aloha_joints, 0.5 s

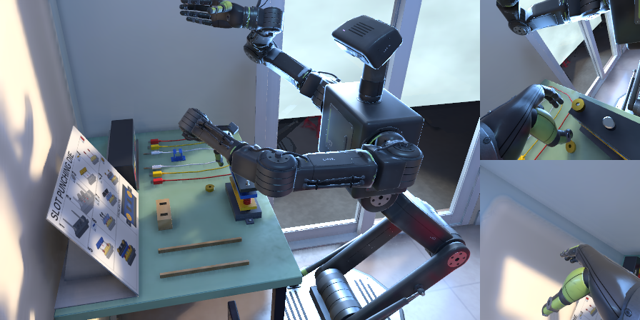R joints 116 52 -61 122 -144 89 -24, 469 -206 564, 85 51 17, 51 -86 2, 96, tips 15 -12 123, 21 106 124, 4 106 125, -13 107 122, -28 104 102. L joints 94 5 -88 67 136 -74 -60, 417 -121 135, -18 -10 -98, 48 86 -18, 54, tips 15 -12 124, 24 -82 125, 7 -81 126, -10 -40 66, -22 -39 60. Torso joints 304. Camera 608 1001 815, -18 -83 -52, -98 21 0
[1.640, 0.096, -1.527, 1.169, 2.376, -1.296, -1.052, 0.57, 0.015, -0.012, 0.124, 0.024, -0.082, 0.125, 0.007, -0.081, 0.126, -0.010, -0.040, 0.066, -0.022, -0.039, 0.060, 2.020, 0.915, -1.058, 2.138, -2.511, 1.548, -0.418, 1.00, 0.015, -0.012, 0.123, 0.021, 0.106, 0.124, 0.004, 0.106, 0.125, -0.013, 0.107, 0.122, -0.028, 0.104, 0.102, 0.304]

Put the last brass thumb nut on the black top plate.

[1.832, 0.194, -1.814, 1.501, 2.121, -0.747, -0.276, 0.57, 0.015, -0.012, 0.124, 0.024, -0.082, 0.125, 0.007, -0.081, 0.126, -0.010, -0.040, 0.065, -0.021, -0.039, 0.060, 2.018, 0.919, -1.057, 2.141, -2.511, 1.547, -0.417, 1.00, 0.015, -0.012, 0.123, 0.021, 0.106, 0.124, 0.004, 0.106, 0.125, -0.013, 0.107, 0.122, -0.028, 0.104, 0.102, 0.305]
